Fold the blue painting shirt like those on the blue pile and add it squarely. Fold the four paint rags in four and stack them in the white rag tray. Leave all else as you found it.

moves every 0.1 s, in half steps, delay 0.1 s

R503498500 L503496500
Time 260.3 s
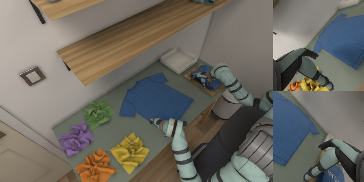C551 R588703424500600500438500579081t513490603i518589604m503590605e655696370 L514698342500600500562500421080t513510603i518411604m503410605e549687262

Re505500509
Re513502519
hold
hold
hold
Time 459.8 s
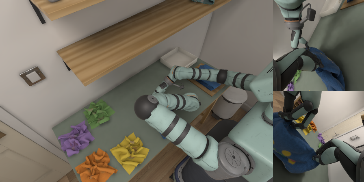C551 R515700398467594504422476443000t517536604i517549606m503547603e616679415 L536700372490599487547493412000t511451600i517463601m503443605e497615320

R481452482505502504500 L480454483499498492500
R481452482506502505500 L480454483499498492500
R480454480506502505500 L479454482498500493500
R480456480505502504500 L477456481498500493500
R480458480505502504500 L476458482499498492500
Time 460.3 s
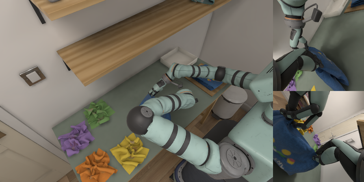C551 R509688393464593509422475443000t517536604i517549606m503547603e610672415 L530688367497599486547489412000t511451600i517463601m503443605e493609304

R478460479506500505500 L474460481499498492500
R477462478506500505500 L475462479498500493500
R477466478505502504500 L475468479498500493500
R477472478505502504500 L475472479498498493500
R475476477506502505500 L474476478498498493500
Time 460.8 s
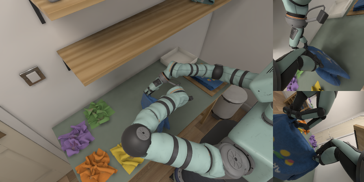C551 R502678388461591514422476443000t517536604i517549606m503547603e602666412 L522678361505599485546485413000t511451600i517463601m503443605e491608287

R475478477505502504500 L472478477
R474480475505502504500 L472482477498500499500
R472482474503504505500 L472484477
R471484476 L469484474
R469484474502502504500 L468484473
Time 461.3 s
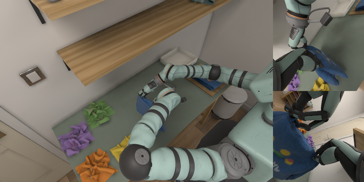C551 R493674381458589519421475444000t517536604i517549606m503547603e595662406 L514674355508598484546482413000t511451600i517463601m503443605e490610274

R469486471503502505500 L468486473
R468488470503504505500 L466486472
R465488470502504504500 L465488470
R466488472502502504500 L465490470
R469490471503502505500 L466492472
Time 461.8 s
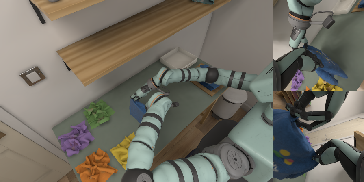C551 R483671373456587521421474445000t517536604i518549606m503547603e587657397 L504671347508598484546482413000t511451600i517463601m503443605e492613260

R472494474 L471492476
R478496479502502504500e479480475 L477494481
R486496486e486478486 L486496486
R495496493e492488491 L495496493
hold
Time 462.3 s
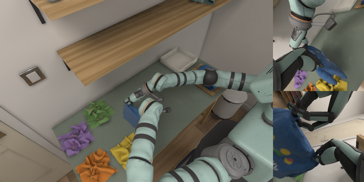C551 R476670367454586523421472446000t517536604i518549606m503547603e583653391 L497670341508598484546482413000t511451600i517463601m503443605e494615254

R504496501
hold
R509500502 L507502501
R512506505498500499500 L512506505
R515512510 L515512510499500502500
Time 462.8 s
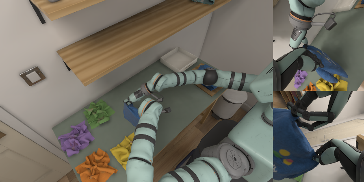C551 R477671368454586523421472446000t517536604i518549606m503547603e583654392 L497671341508598484546482413000t511451600i517463601m503443605e494615255

R520516514498498499500 L520516514499500504500
R524520515497498497500 L524520515499502504500
R526522516497498497500 L526522516497502503500e492490535
R526522516496498499500 L527524515497500503500
R526522516496498499500 L527522515499500504500
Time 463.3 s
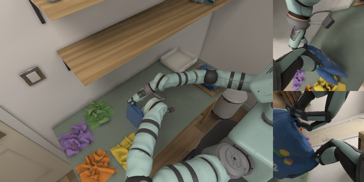C551 R482677372455587520421472445000t517536604i518549606m503547603e588660398 L502677346505598482546482413000t511451600i517463601m503443605e491613264

R526522516497498497500 L526522516499500504500
R526522516495498496500 L526522516499500504500
R524522518495498496500 L527522518
R524522518497498497500 L526522516500502503500
R526522516497498497500 L526522516499502504500
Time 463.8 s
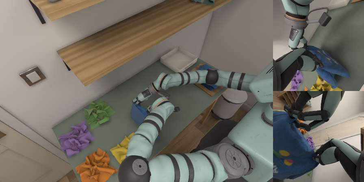C551 R488684377457589516421472445000t517536604i518549606m503547603e594666403 L508684350502598481547483413000t511451600i517463601m503443605e489613275

R526522516495498496500 L527522515500500506500
R526522516494498498500 L527522515
R526522516496496499500 L526522516500500503500
R526522519497498497500 L526522516499502504500
R526522516495498496500 L526522516500502506500
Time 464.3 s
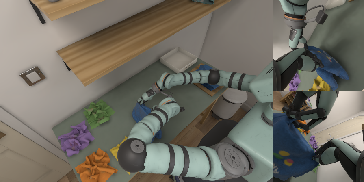C551 R494692382459590512422472444000t517536604i518549606m503547603e600671407 L514691355497598481547484413000t511451600i517463601m503443605e488615288

R526522516495498496500 L527522518
R526520516495498496500e519524503 L527522518500500503500
R526522519497498497500 L526522516500500503500
R524522518497498497500 L527522515502500504500
R526522516495498496500 L526522516500500506500
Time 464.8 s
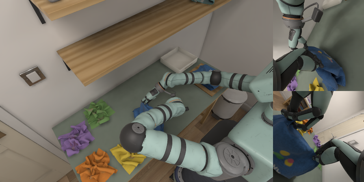C551 R500699387462592508422472443000t517536604i518549606m503547603e605676409 L521699360494598481547486413000t511451600i517463601m503443605e488618301

R526522516495498496500 L526522516
R524522518497498497500 L527522518500502503500
R526522516496498499500 L526522516502502504500
R526522516496498499500 L527522515502502504500
R526522516497500497500 L527524515500502506500e519516549
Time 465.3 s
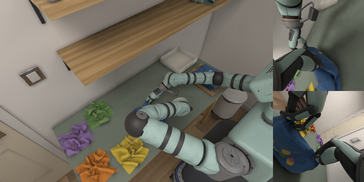C551 R507706391464593503423472443000t517536604i518549606m503547603e612681411 L527706365490598481547488412000t511451600i517463601m503443605e492622315

R526522516497500497500e519514503 L526524516500500506500e521516546
R523520516497498497500 L524520515502500504500e518520538
R514508509 L516508509e510510522
hold
L501498498
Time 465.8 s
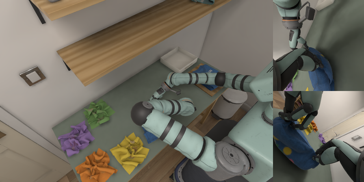C551 R511711395466594500423472443000t517536604i518549606m503547603e615684412 L532711369487597482546490412000t511451600i517463601m503443605e495625323

hold
hold
hold
R506498500
L503496500
hold
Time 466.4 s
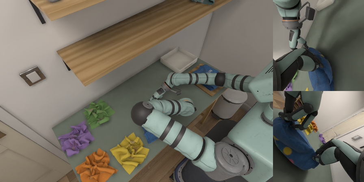C551 R512711395466594501423472443000t517536604i518549606m503547603e616684412 L532711369487597482546490412000t511451600i517463601m503443605e495625323

hold
hold
R512506507 L512508505500502503500
R521518515498500499500 L522520514502502504500
R524522518497500497500 L527524518502502504500
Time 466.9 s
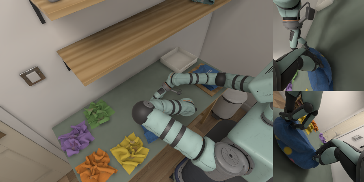C551 R514714397466594500423472443000t517536604i518549606m503547603e618685413 L534713370485597482546491412000t511451600i517463601m503443605e497627327

R526524516497500497500 L526522516500502506500
R526522516497498497500 L524522515500502506500
R526522516497498497500 L524524515502502504500
R524522515 L524522515502500504500
R522522514497500497500 L524522515502500504500
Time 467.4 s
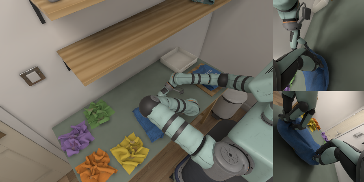C551 R520721402468595497423473443000t517536604i518549606m503547603e623688413 L540721375480597483545494411000t511451600i517463601m503443605e504633337

R521520515 L525520513502502504500
R520518514498500499500 L522518511502502504500
R515514510498498499500 L516514509
R510508506 L510508506502502501500
L506502502
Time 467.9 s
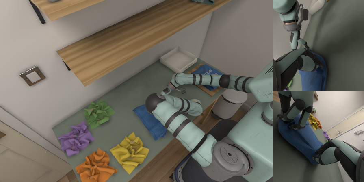C551 R524726406470595495423472443000t517536604i518549606m503547603e626690413 L545726379477596484544496410000t511451600i517463601m503443605e509638342

hold
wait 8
Rt501528483i499477488m500494497 Lt505483489i499507496m501511496
Rt498511494i500490495m500502500 Lt503501499i500495501m501505498
Rt497490500i500506499m500510502 Lt502523504i500483504m501498500
Rt496482501i500511500m500513502 Lt502528504i500478504m501496500
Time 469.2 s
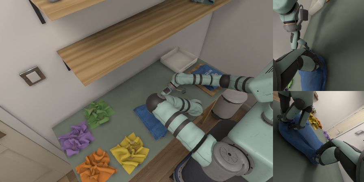C551 R524726406470595495423473443003t516535603i518549605m503551604e626690413 L545726379477596485544496410000t511453599i518460601m503443605e510639342

Rt496480501i500513500m500512501 Lt503530505m500495501
Rt498487501i500508500m500506500 Lt503522503
Rt499496500 Lt500509501i500495501m500499500
Rm500499500 Lt500502500
Rt500501500
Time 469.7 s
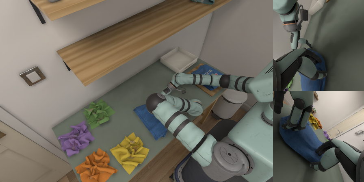C551 R525726406470595495423473443030t512518605i518561605m503560605e626690413 L545726379477596485544496410030t513482604i518440606m504439605e510639342

Lt500499500
hold
R500496497 L501496498
Ri500499500 L501494498
R501494498
L500496497
hold
L501496498
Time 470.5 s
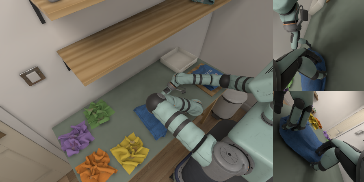C551 R524726406470595495423473443030t512518605i518560605m503560605e626690414 L545725379477596485544496410030t513482605i518440606m504439605e509638342

R500494497
L501496498
L500494497
hold
hold
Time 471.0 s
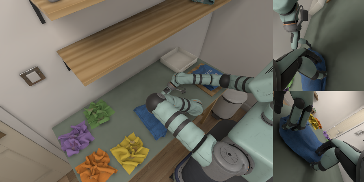C551 R524725406470595495423473443030t512518605i518560605m503560605e626690414 L545725379477596485544496410030t513482605i518440606m504439605e509638342

hold
R501490498 L501490498
R503482497 L501480498501502498500
R503476497 L501470498503502497500
R501470498 L498466499503504497500
R501468498 L498466496501506496500
